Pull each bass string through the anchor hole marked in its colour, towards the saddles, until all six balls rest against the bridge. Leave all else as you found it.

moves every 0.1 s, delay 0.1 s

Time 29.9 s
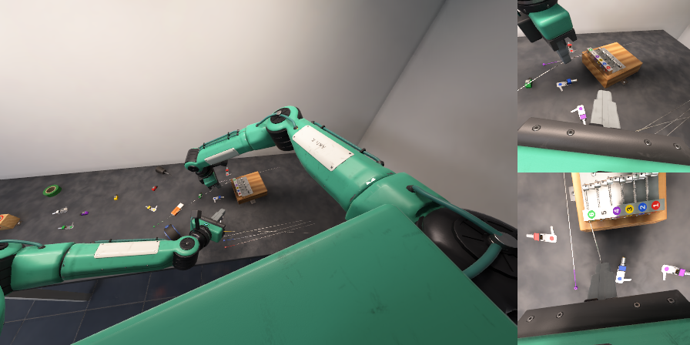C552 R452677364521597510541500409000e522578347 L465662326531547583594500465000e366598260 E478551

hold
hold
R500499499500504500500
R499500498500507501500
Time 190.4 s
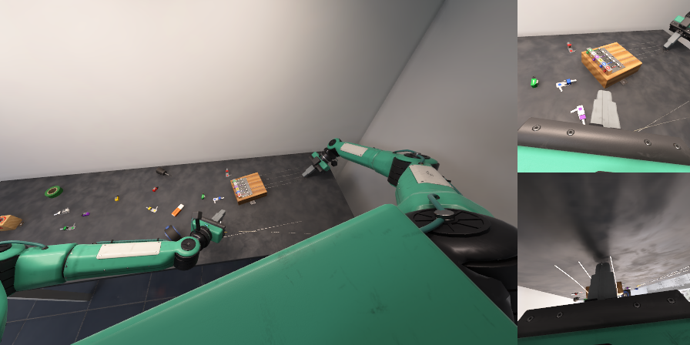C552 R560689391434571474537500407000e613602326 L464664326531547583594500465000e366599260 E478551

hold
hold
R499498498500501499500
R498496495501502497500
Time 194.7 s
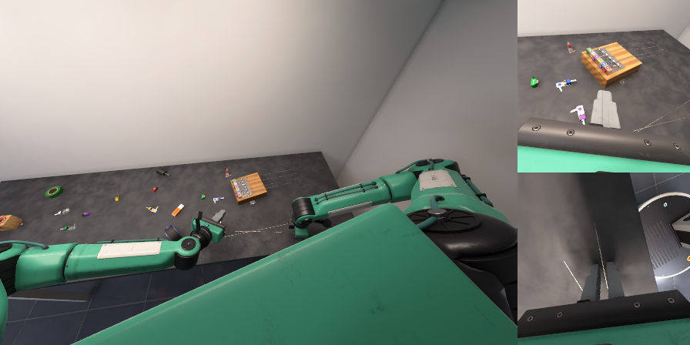C552 R542691314507600499495500400011e623599319 L464665327531547583594500465000e366600261 E478551

hold
hold
hold
hold
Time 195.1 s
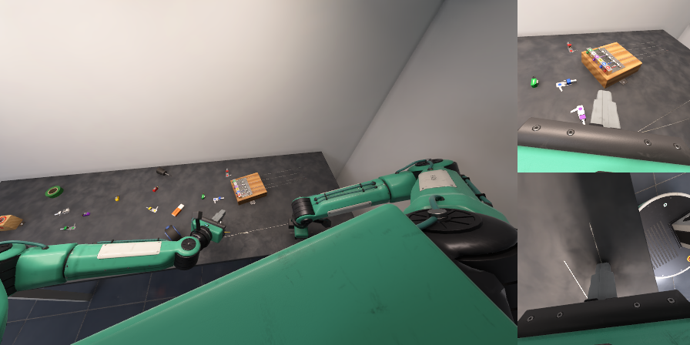C552 R542691314507600499495500400000e623599319 L464665327531547583594500465000e366600261 E478551

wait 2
R499501499
R499498499
R498493499
R497487500
R495480501
R494477502
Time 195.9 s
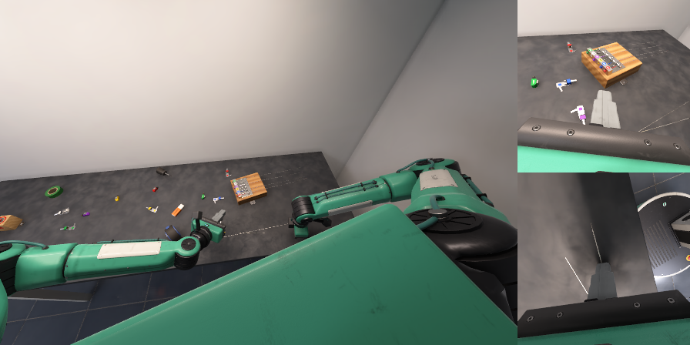C552 R541688314506600499495500400000e624598319 L464665326531547583594500465000e366600261 E478551

R494481502
R495486501
hold
R500498499
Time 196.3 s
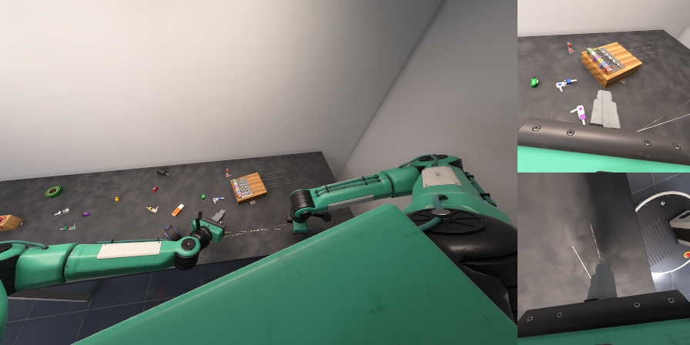C552 R539680315506600499495500400000e623596320 L464665326531547583594500465000e366600261 E478551

R500499499
R500499499
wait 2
R501493499
R502485500
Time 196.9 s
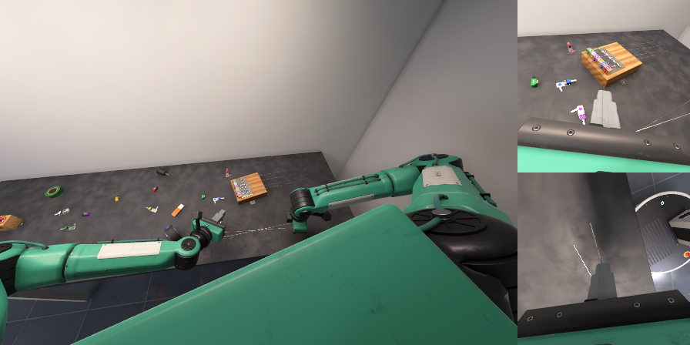C552 R539680315507600499495500400000e624596320 L464665326531547583594500465000e366600261 E478551

R503474501e506485503
R503463502e508480503
R504451504e510476501
R505443507
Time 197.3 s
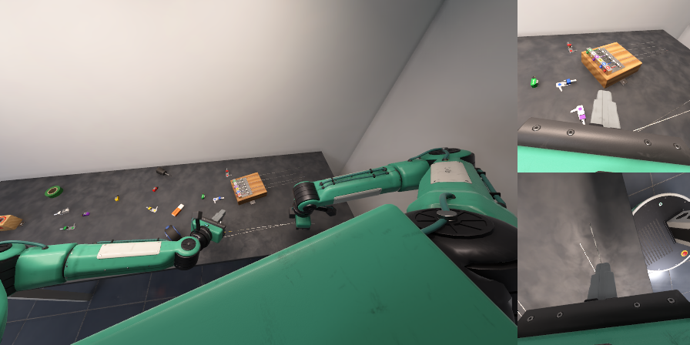C552 R541666316506600499495500400000e628587321 L464664326531547583594500465000e366600261 E478551

R504438513500499499500
R502436518500498499500
R500437523500497498500
R499441528500496498500
